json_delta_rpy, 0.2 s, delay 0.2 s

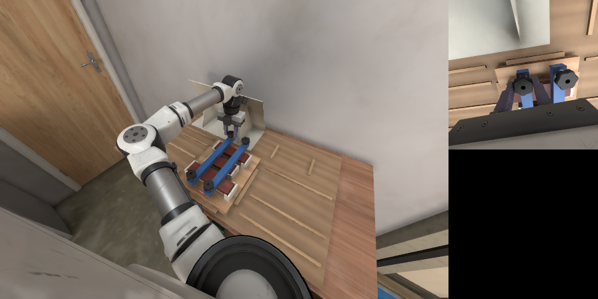R 769 170 133, 0 -1 -100, -18 -98 1, 37. Base. Camera 246 26 589, 66 22 -72, 32 -95 0

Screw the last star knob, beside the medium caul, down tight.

{"arm": {"grip": 0.44}}
